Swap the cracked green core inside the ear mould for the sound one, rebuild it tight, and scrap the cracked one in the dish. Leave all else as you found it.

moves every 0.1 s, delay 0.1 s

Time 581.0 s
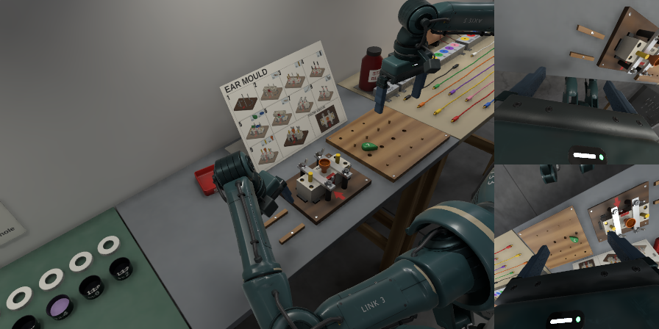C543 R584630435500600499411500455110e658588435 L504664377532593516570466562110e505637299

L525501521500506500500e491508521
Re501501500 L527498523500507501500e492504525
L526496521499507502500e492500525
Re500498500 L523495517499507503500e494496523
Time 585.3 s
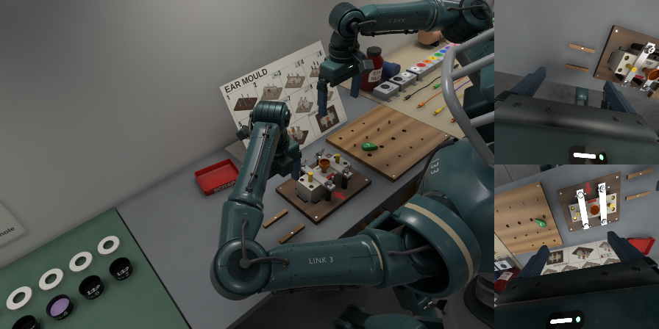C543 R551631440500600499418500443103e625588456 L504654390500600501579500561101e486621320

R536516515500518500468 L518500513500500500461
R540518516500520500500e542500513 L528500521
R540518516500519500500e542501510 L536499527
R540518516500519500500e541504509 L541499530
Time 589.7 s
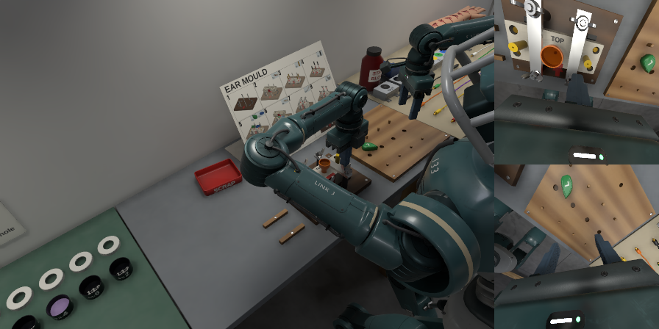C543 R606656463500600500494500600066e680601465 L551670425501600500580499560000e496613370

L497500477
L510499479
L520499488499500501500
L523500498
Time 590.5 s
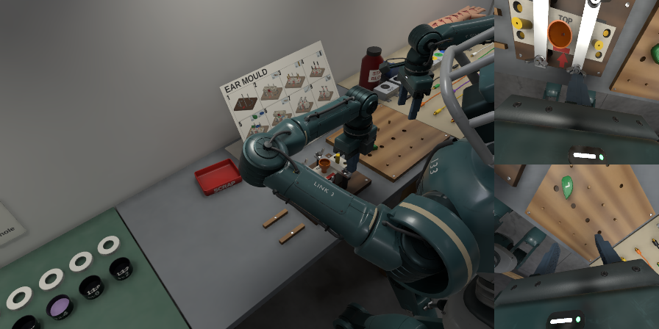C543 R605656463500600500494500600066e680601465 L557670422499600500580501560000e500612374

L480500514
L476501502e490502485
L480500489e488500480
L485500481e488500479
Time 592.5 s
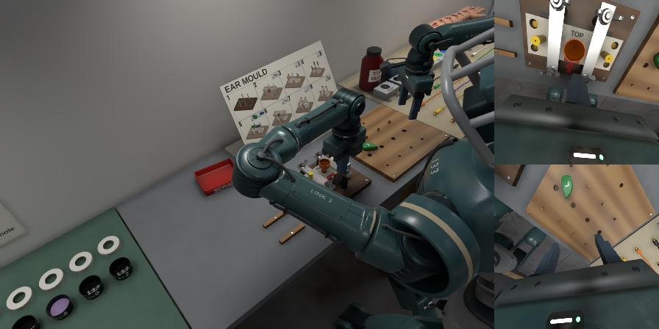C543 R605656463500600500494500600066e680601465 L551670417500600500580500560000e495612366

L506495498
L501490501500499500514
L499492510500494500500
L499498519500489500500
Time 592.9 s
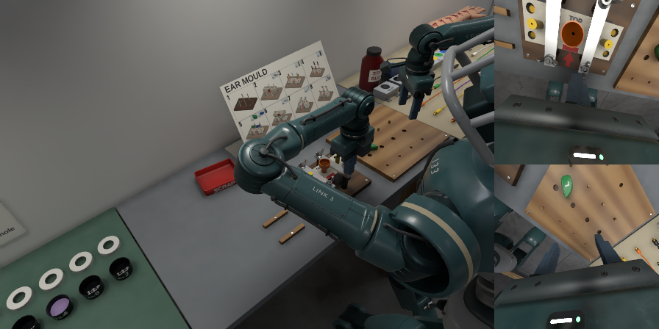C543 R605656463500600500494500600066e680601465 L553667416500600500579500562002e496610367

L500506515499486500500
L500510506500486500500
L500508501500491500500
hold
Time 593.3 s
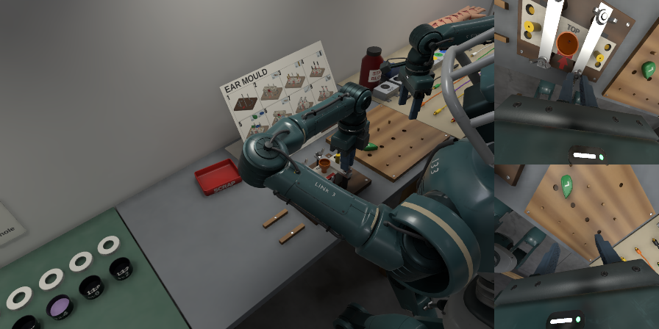C543 R605656463500600500494500600066e680601465 L553669421500600500566500575014e498611370

hold
L500500500500500500486
hold
hold
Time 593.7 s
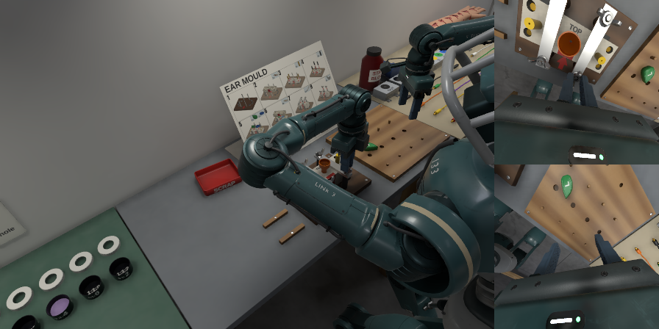C543 R605656463500600500494500600066e680601465 L553670421500600500565500576005e498611370

hold
hold
hold
L500492500500497500500
L502485501500495500500
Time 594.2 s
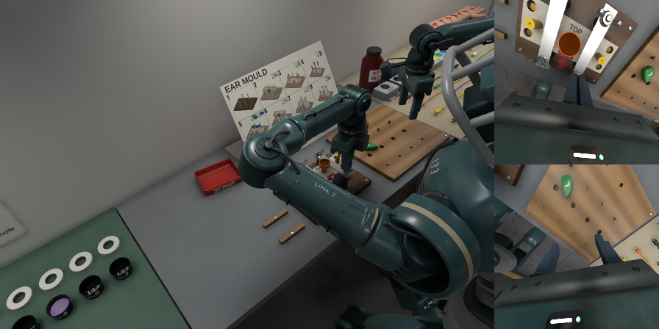C543 R605656463500600500494500600066e680601465 L553670421500600500565501576003e498611370

L514485506500500500500
L527493511500507500500e517492520
L530508513500512500500e518499525
L526523512501514499500e514508524
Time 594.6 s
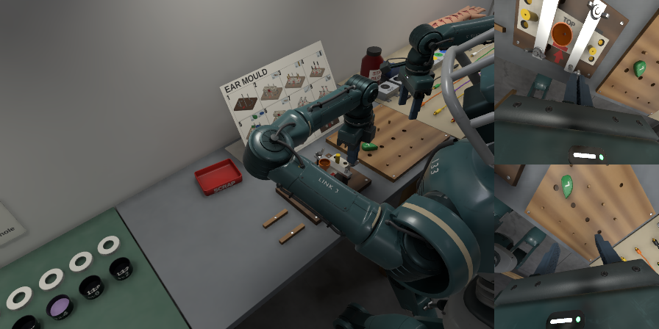C543 R605656463500600500494500600066e680601465 L560665424500600500567501574003e504608377

L514537507501512499500
L505544502500510500500
L501535499500507500500
L500522500
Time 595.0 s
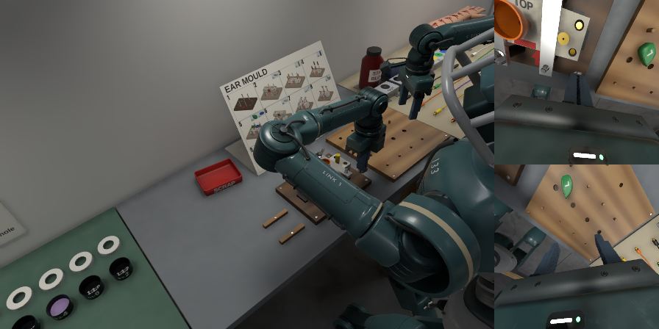C543 R605656463500600500494500600066e680601465 L565679427500600500578500563003e505614383

L500512500500501500500
L500508500500501500500
hold
hold
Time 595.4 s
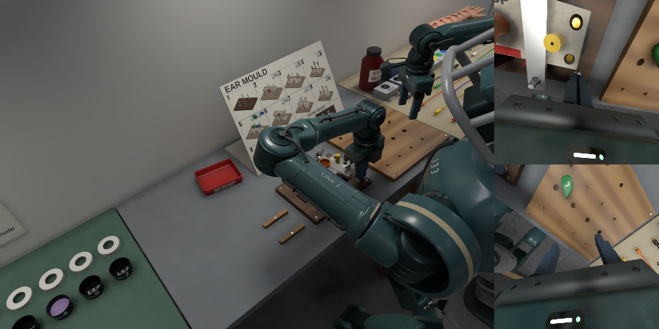C543 R605656463500600500494500600066e680601465 L565686427500600500580500560003e505617384

hold
L500500500500500500511
hold
hold
hold
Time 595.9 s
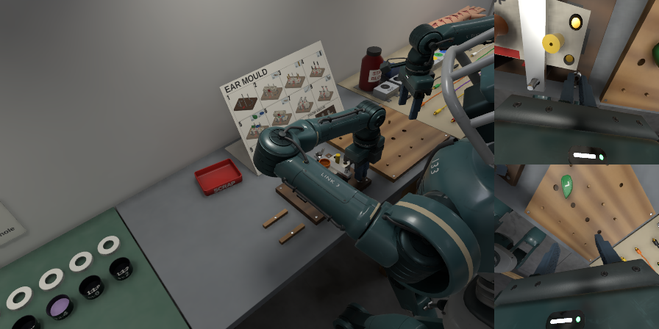C543 R605656463500600500494500600066e680601465 L565686427500600500580500560014e505618384

L500495500
L500486500
L498473500
L497460501
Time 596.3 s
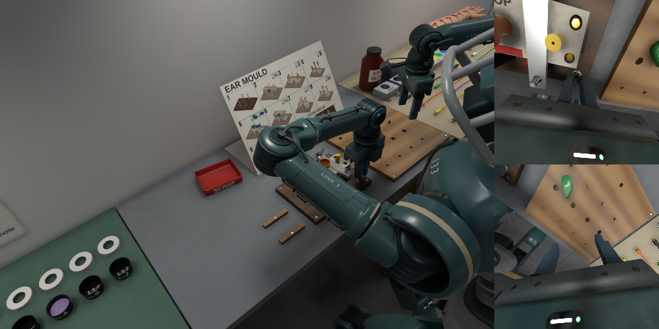C543 R605656463500600500494500600066e680601465 L565682427500600500580500560014e505615383

L489458505500500500486
L476466510e495487486
L464479515e491494485
L457491518
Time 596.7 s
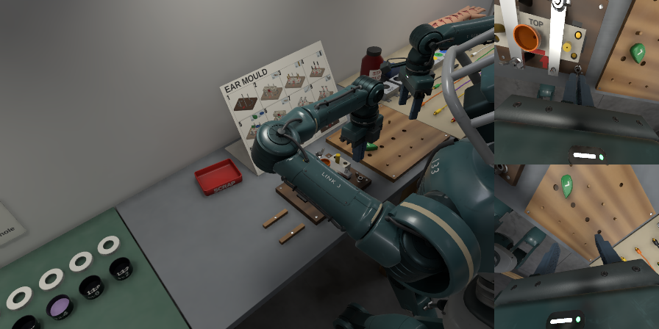C543 R605656463500600500494500600066e680601465 L558666430500600500580500560000e503610377

L458501518
L466506515
L477510510
L490514504
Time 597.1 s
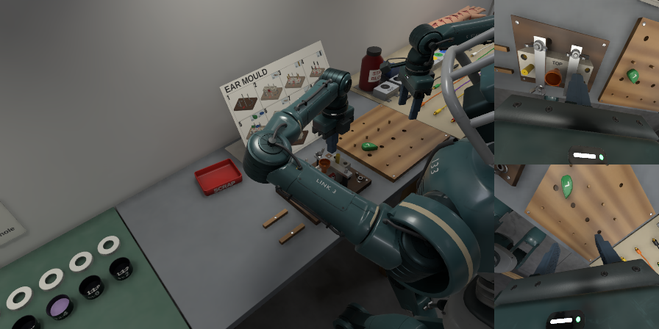C543 R605656463500600500494500600066e680601465 L542666437500600499580500560000e499614374

L501513506
L507506514
L505501520
L495500521
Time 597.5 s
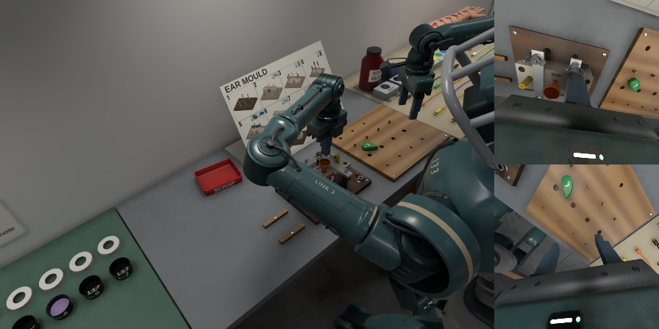C543 R605656463500600500494500600066e680601465 L542670441500600499580500560000e501616379

L485500517
L478500508e496500495
L478500495e491498487
L482500484
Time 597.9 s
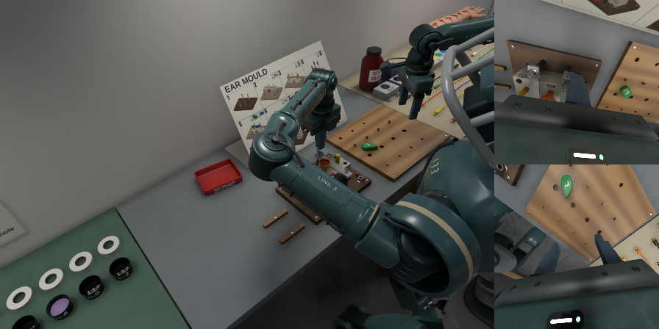C543 R605656463500600500494500600066e680601465 L536670446501600499580500560000e501616378

L491500478
L504499477
L516499484
L523500492
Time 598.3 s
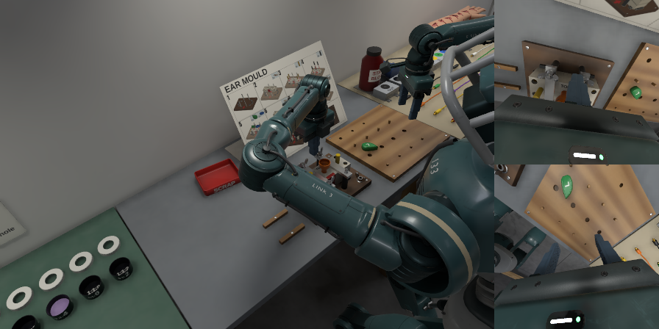C543 R605656463500600500494500600066e680601465 L534670438500600500580500560000e497616372

L523500504
L519500515
L513500521
L505500524
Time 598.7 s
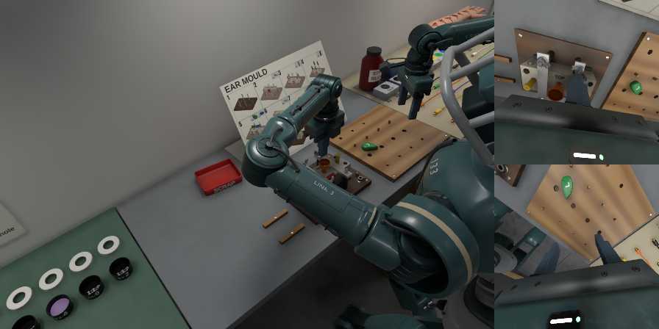C543 R605656463501600500494500600066e680601465 L540670440499600499580502561000e501615378

L488501518
L477501509e496500495
L477500495501500500500
L482499485
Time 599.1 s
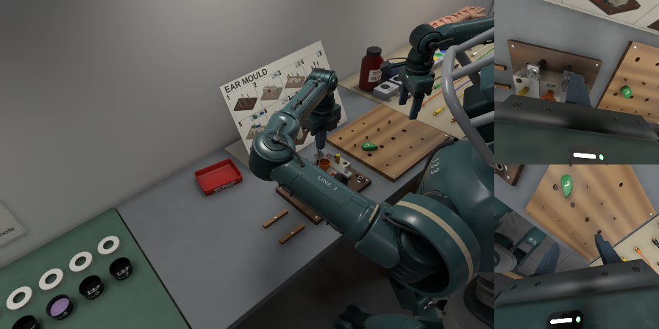C543 R605656463500600500494500600066e680601465 L536670446500600499580500560000e501616378

L491500479
L504500477
L516499483
L523499492
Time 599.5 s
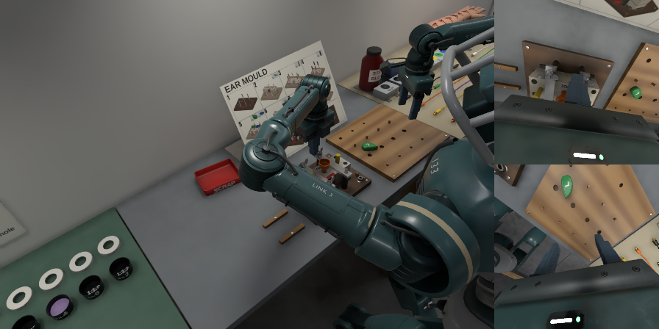C543 R605656463500600500494500600066e680601465 L534670438500600500580500560000e497616372

L523499505
L519500516
L513500521
L503500525
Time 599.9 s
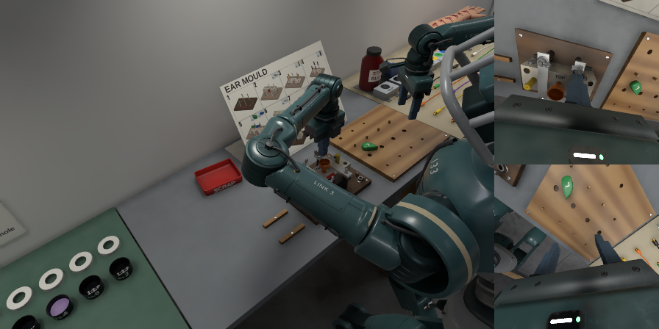C543 R605656463501600500494500600066e680601465 L540670439499600499579502561000e500615376

L485501518
L476501507e496500495
L477500495
L483499485
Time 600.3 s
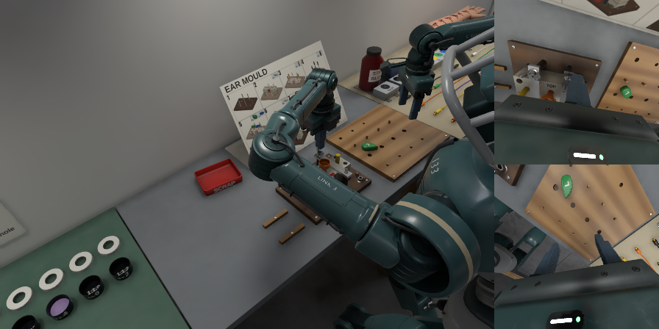C543 R605656463500600500494500600066e680601465 L536670446500600500580500560000e501616378

L492500479
L504500477
L515499483
L522499492
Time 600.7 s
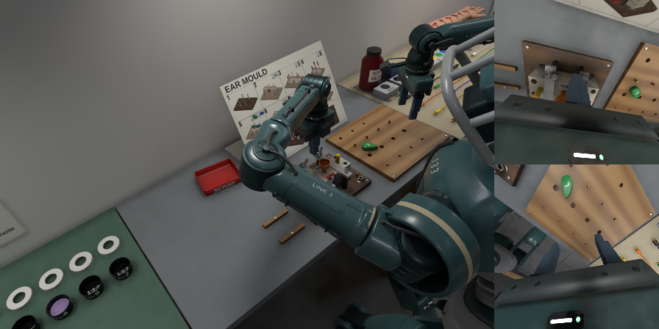C543 R605656463500600500494500600066e680601465 L534670438500600500580500560000e497616372

L523499505
L519500515
L513501521
L505500525
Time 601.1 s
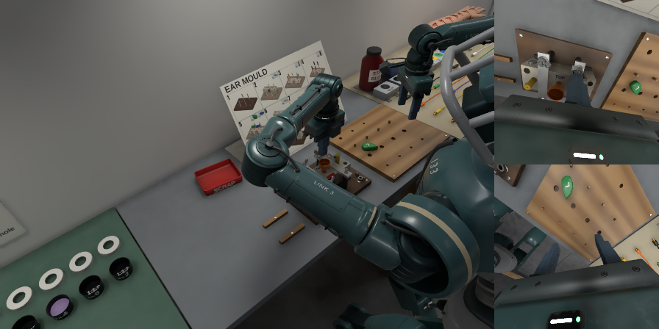C543 R605656463501600500494500600066e680601465 L541670440499600499580501560000e501615379

L490501519e505501506
L484501509
L489496503
L496491501
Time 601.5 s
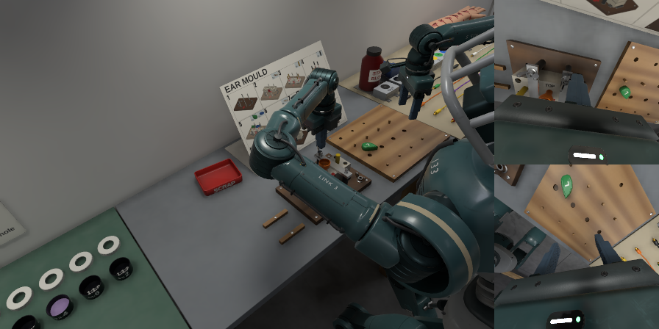C543 R605656463500600500494500600066e680601465 L538670447500600500580500560000e502616380

L501490495500497500514
L501495484500491500500
L500502482500487500500
L500508490500485500500
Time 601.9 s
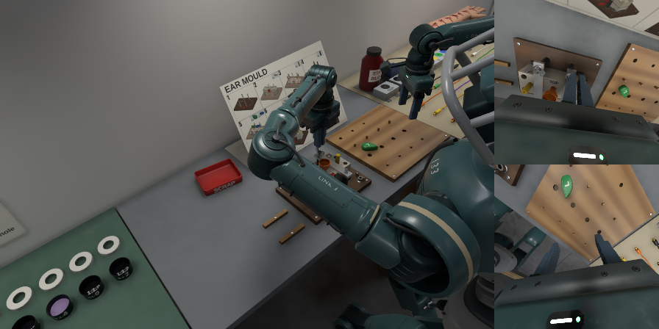C543 R605656463500600500494500600066e680601465 L538667443500600500575500566013e500614376

L500510498500488500500
hold
hold
hold
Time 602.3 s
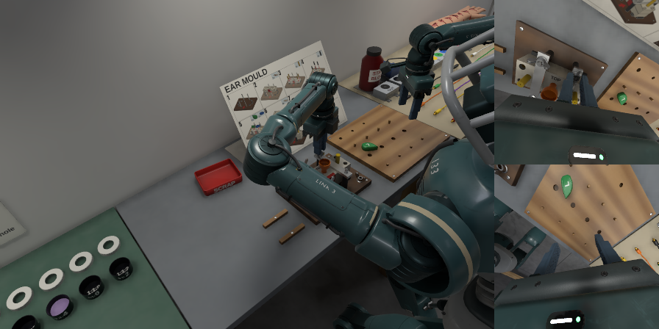C543 R605656463500600500494500600066e680601465 L538670441500600500565500576014e500615376

L500500500500500500486
hold
hold
hold
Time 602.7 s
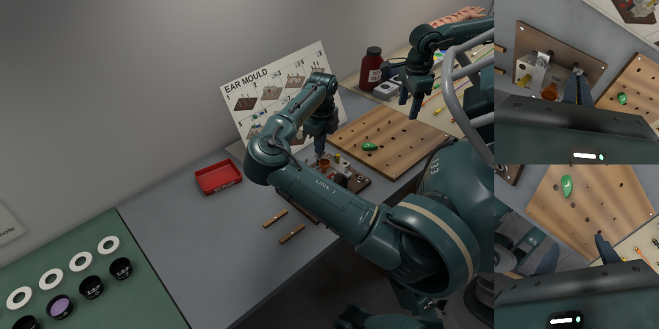C543 R605656463500600500494500600066e680601465 L537670441500600500565500576003e500615376

hold
hold
L501492501500497500500
L502485502500495500500
L511485512500500500500
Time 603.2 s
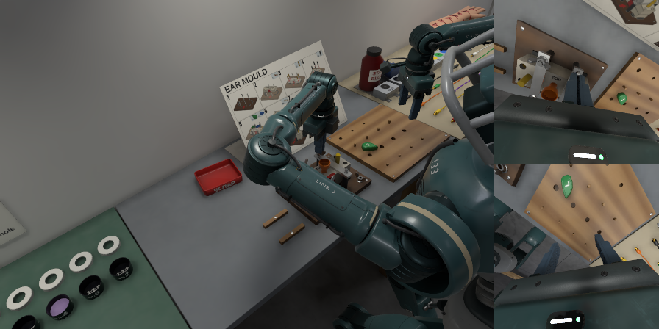C543 R605656463500600500494500600066e680601465 L538668441500600500563500578003e500613376

L519493521500507500500e518495521
L522508524500511500500
L518523520500513500500
L511538512500513500500
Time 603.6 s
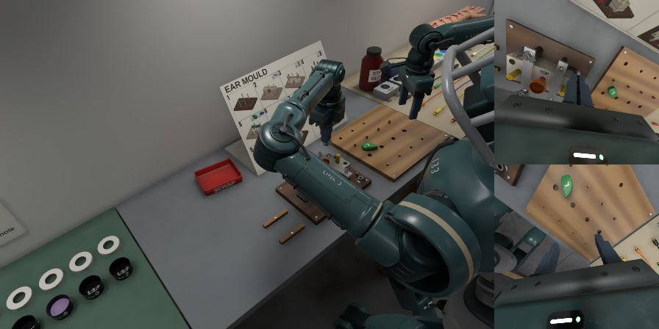C543 R605656463500600500494500600066e680601465 L545667449500600500571500571003e508615386

L504544505501510500500
L500535500501506499500
L499522499500504500500e498508500
L500512500500502500500
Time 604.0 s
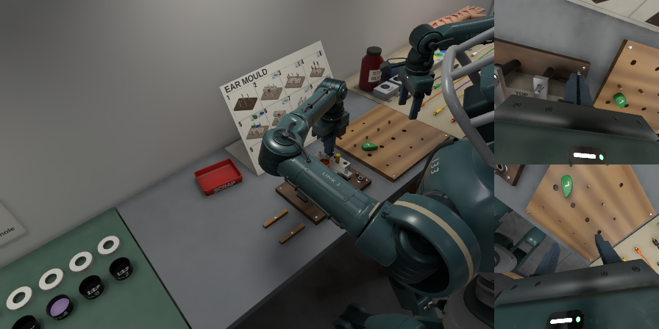C543 R605656463500600500494500600066e680601465 L547683451500600500579500561003e507622388

L501507500
L500503500
hold
hold
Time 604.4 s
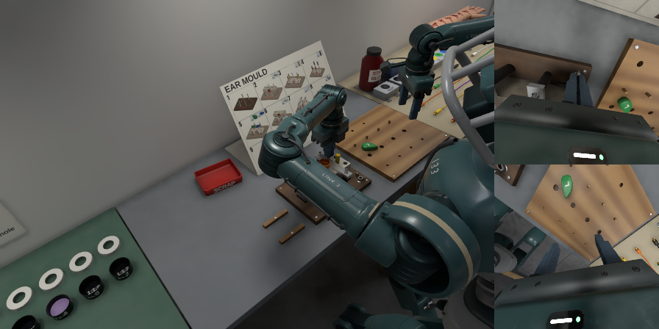C543 R605656463500600500494500600066e680601465 L547686451500600500580500560003e507623388

hold
L500500500500500500511
hold
hold
hold
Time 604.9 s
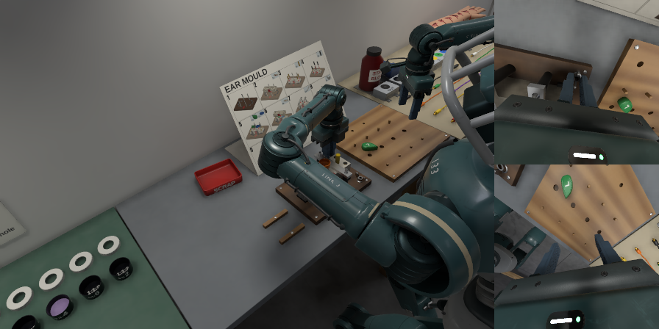C543 R605656463500600500494500600066e680601465 L547686451500600500580500560014e507623388

L500494500
L500484500
L498470500
L496458498
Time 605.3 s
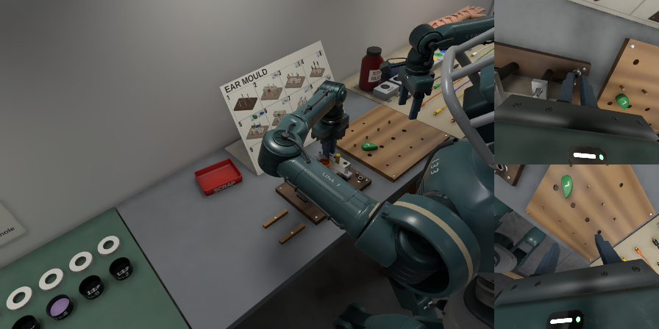C543 R605656463500600500494500600066e680601465 L546679451500600500580500560014e507620387

L487457492500500500486
L473468483e485484476
L461482476e477491468
L457494472500500500500e474498464
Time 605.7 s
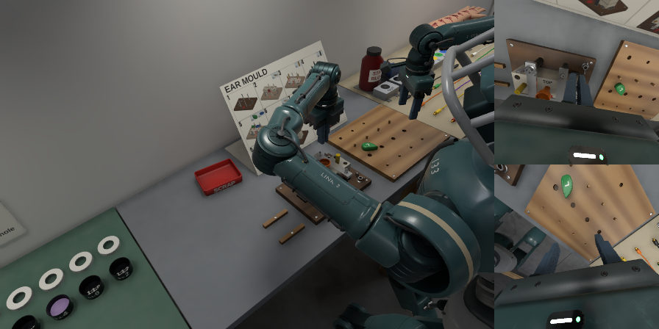C543 R605656463500600500494500600066e680601465 L536665445500600500580500560000e501614378

L459501474
L464505478
L475509485
L489514493
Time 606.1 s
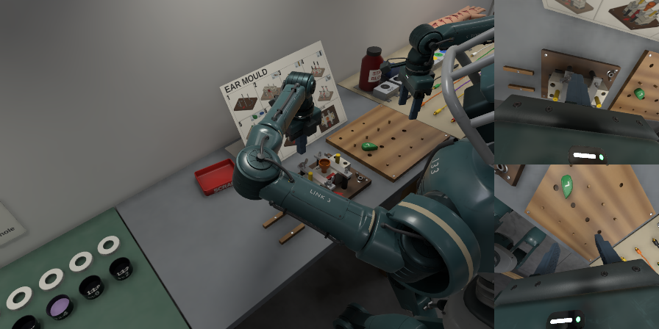C543 R605656463500600500494500600066e680601465 L521667435501600500580499560000e493616365

L495513493
L493508486
L496502480
L506500478
